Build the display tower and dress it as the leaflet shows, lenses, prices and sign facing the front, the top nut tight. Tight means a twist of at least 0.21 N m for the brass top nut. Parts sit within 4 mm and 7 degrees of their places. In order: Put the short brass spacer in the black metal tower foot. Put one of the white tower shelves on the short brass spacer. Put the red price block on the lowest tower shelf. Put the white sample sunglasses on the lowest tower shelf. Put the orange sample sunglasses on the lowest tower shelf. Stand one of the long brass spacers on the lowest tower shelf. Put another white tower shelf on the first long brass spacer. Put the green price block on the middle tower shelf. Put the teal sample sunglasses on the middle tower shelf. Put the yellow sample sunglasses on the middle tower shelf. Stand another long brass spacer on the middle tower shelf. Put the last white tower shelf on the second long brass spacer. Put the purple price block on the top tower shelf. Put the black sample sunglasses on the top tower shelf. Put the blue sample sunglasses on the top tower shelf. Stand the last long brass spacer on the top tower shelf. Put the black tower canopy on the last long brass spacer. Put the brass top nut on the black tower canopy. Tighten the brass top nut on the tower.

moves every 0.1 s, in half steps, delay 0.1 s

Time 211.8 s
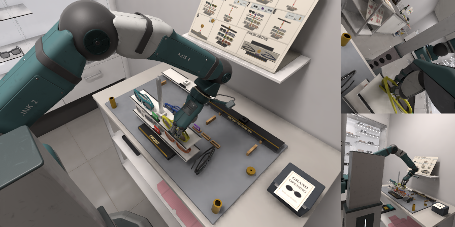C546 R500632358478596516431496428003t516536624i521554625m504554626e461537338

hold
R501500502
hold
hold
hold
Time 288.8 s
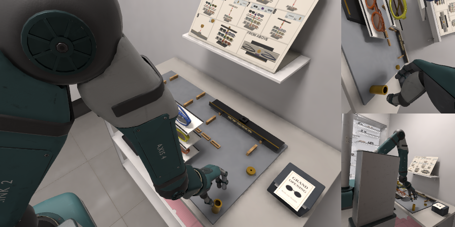C546 R526650312540588475556499583046t515516624i521577625m505578625e476516292

R502508493493492490500
R501504496
hold
hold
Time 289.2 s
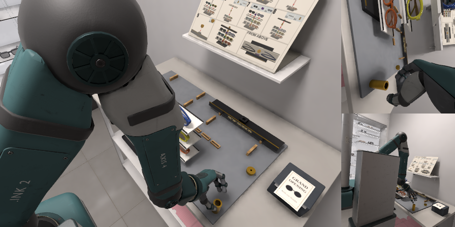C546 R527652310549583473548500588046t515516624i521577625m505578625e479519293

hold
R502512499
R504528501
R504540501
R502542499t500504500i500497500m500496500
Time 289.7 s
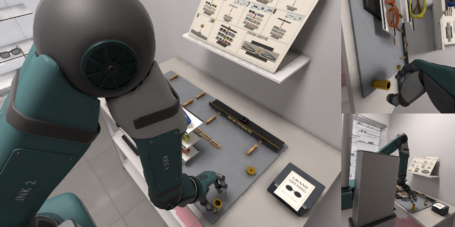C546 R527655310549583473549500587046t515516624i521577625m505578625e482521294

R500536500t500506500m500499500
R498526501t500503500i500497500m500497500
R498514501t500506499i500496499
Rt500499500i499500500m499501500
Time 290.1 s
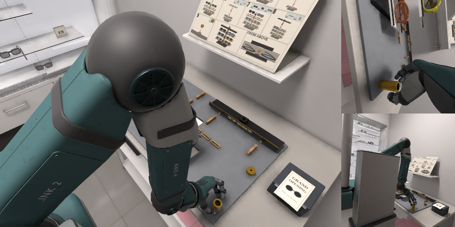C546 R527663310549583473549500587039t515521624i521574625m505575625e488529297

Rm499499500
Rt500502501i500497501m500496501
Rm500496500
Rt500504500i500495500m500495500
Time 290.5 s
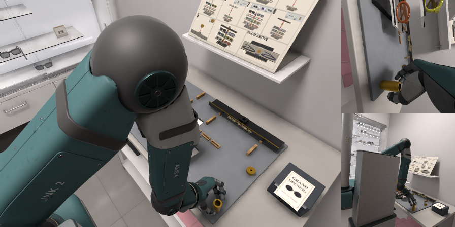C546 R527663310549583473549500587035t515522624i521572626m504573625e488529297

Rt500505500i500494500m500495500
Rt500505500i500494500m500495500
Ri500494500m500495500
Rt500505500m500495500
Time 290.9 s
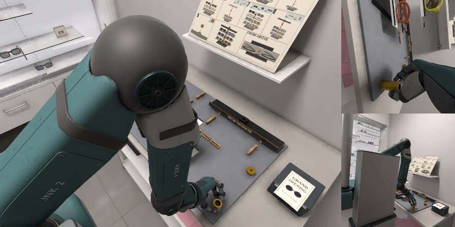C546 R527663310549583473549500587024t515527625i521566626m504567625e488529297

Rt500499500i500499499m500495500
Rt500502499i500497499m500499500
R500500500t500509498i500492498m500498499
Rt501518495i500488497m500497498
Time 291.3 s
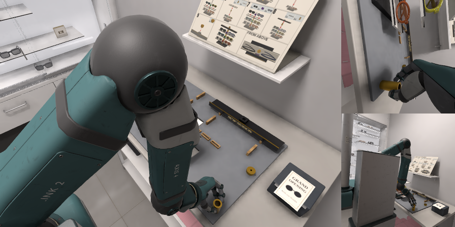C546 R527663310549583473549500587022t515527625i521565625m504564626e488529297

Rt502522493i499485495m500494497
hold
hold
R500480500
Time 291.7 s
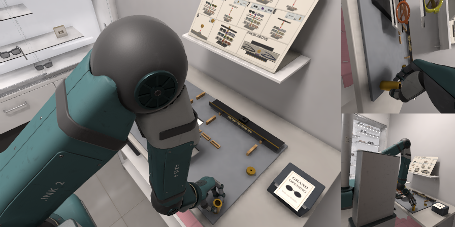C546 R527663310549583473549500587019t515529624i521564626m504563625e488529297

R501458502
R495436510499496503500
R488420523497494505500
R483406537496490508500
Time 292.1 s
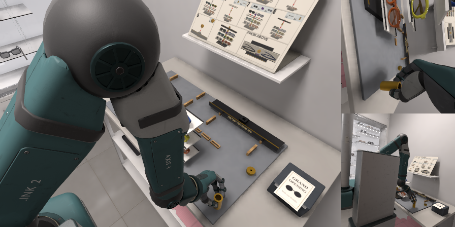C546 R527653312549583473547501588019t515529624i521564626m503563625e482522295

R474402548495486510500
R467400555495484510500
R461404557496482508500
R453406557499480503500
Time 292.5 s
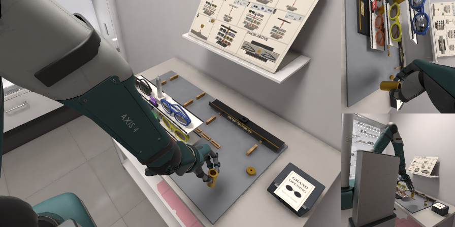C546 R521632322546585475537507593019t515529624i521564626m503563625e459506288

R449408556500480500500
R444410556500480500500
R441412559500478500500
R440414561502476499500
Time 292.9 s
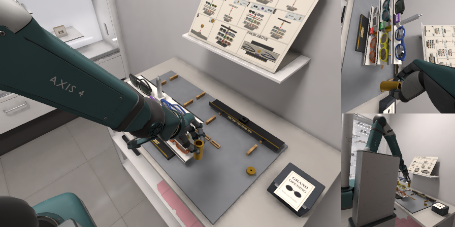C546 R510613334549585482522507597019t515529624i521564626m503563625e438499278

R441418565502476499500
R444422573504476499500
R446428580504476499500
R450434587504476499500
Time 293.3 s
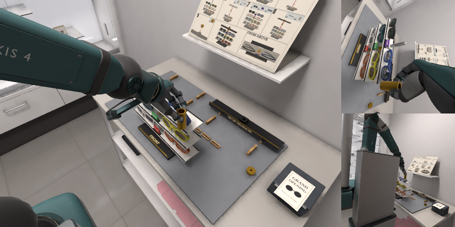C546 R499595348553584492505506600019t515529624i521564626m503563625e426498268

R453440595506476498500
R455448601506478498500
R455454603506478498500
R457462600506480498500
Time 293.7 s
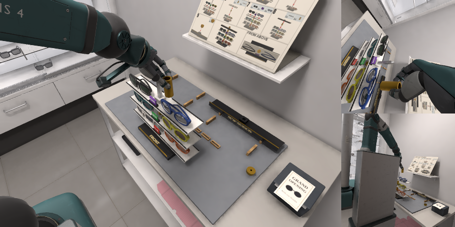C546 R490583368555584503489503599019t515529624i521564626m503563625e427498269

R459470595506482498500
R467482574506488498500
R476490550504492499500
R485496526
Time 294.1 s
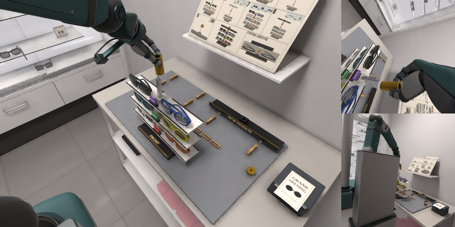C546 R483578385555583512478501597019t515529624i521564626m503563625e431498276

R491498511502498499500
hold
hold
hold
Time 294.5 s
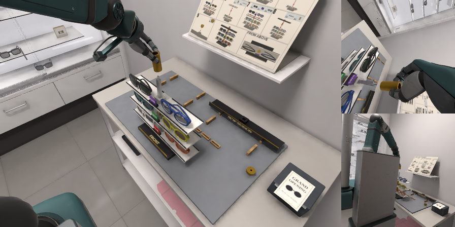C546 R482577388555582514476500597019t515529624i521564626m503563625e431498278

hold
R501504502499504504500
R503508501501508508500
R504510501499508509500
R504512501499508509500
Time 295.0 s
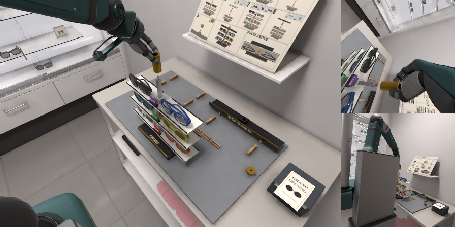C546 R482578388553584512479499598019t515529624i521564626m503563625e432498279

R503522501500506506500
R500532500
R500538500
R499544498
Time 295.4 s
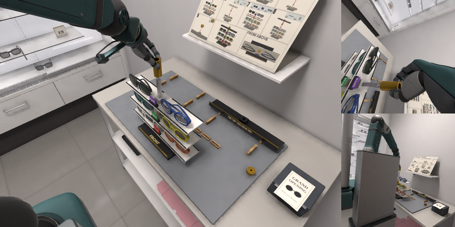C546 R483583388549586510483499599019t515529624i521564626m503563625e433499282

R500570500
R500592500
R498578501
R498548501
